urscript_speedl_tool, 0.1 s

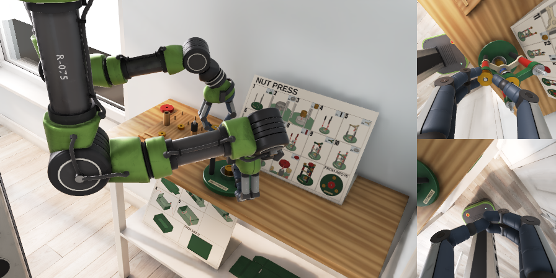R 118 594 676, 0 100 1, 26 0 -97, 0, tips 0 -4 128, 12 4 130, -12 5 130. L 60 572 949, 0 100 1, 97 -1 23, 17, tips 0 17 145, 12 -16 146, -12 -17 146. Base. Camera 770, 4 55 84, 100 -7 0

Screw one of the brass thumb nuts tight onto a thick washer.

speedl(in_tool([0.000, 0.000, 0.000, 0.00, 0.00, 0.00]), a=5) # right
rq_move(255) # right
set_thumb([0.000, 0.000, 0.000]) # right
set_index([0.000, 0.000, 0.000]) # right
set_middle([0.000, 0.000, 0.000]) # right
speedl(in_tool([0.000, 0.000, 0.000, 0.01, -0.05, -0.23]), a=5) # left
rq_move(252) # left
set_thumb([0.000, 0.077, 0.044]) # left
set_index([0.000, -0.043, 0.015]) # left
set_middle([0.000, -0.054, 0.027]) # left
set_base([0.000, 0.000, 0.00])
